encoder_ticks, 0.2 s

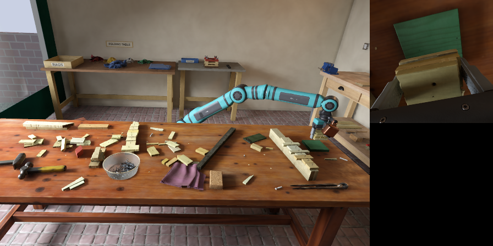R joints -58 45 44 0 91 56, 598 845 856, 0 0 -100, -3 100 0, 82. Base. Camera 1885 -19 1543, -90 1 -44, -1 100 4
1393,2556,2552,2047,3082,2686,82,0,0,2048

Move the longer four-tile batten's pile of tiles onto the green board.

1385,2540,2622,2047,3028,2689,72,0,0,2048
